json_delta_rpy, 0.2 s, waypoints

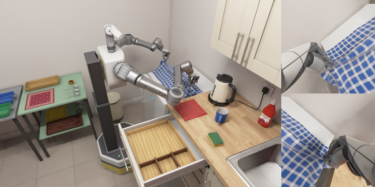R 667 -243 973, -10 -1 -99, 99 6 -10, 0, tips 17 40 134, 25 52 135, 8 51 135, -11 44 64. L 665 260 972, -10 0 -99, -99 6 10, 0, tips 17 -41 135, 27 -53 135, 4 -51 135, -11 -45 64. Base. Camera -192 -1388 1955, 25 75 -61, 93 -36 -6

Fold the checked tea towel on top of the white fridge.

{"right": {"position": {"x": -22.3, "y": 0.1, "z": 46.2}, "rotation": {"roll": -0.4, "pitch": 4.2, "yaw": 0.0}, "thumb": {"thumb_x": 2.8, "thumb_y": 22.7, "thumb_z": -8.6}, "index": {"index_x": -3.3, "index_y": -10.6, "index_z": -4.8}, "middle": {"middle_x": -2.9, "middle_y": -9.9, "middle_z": -5.6}, "ring": {"ring_x": 0.0, "ring_y": 1.0, "ring_z": -3.0}}, "left": {"position": {"x": -22.4, "y": -0.6, "z": 47.2}, "rotation": {"roll": 0.6, "pitch": 4.0, "yaw": 0.0}, "thumb": {"thumb_x": 2.9, "thumb_y": -25.3, "thumb_z": -9.8}, "index": {"index_x": -5.3, "index_y": 12.2, "index_z": -4.8}, "middle": {"middle_x": 1.7, "middle_y": 9.5, "middle_z": -5.1}, "ring": {"ring_x": 0.0, "ring_y": -1.0, "ring_z": -3.0}}}
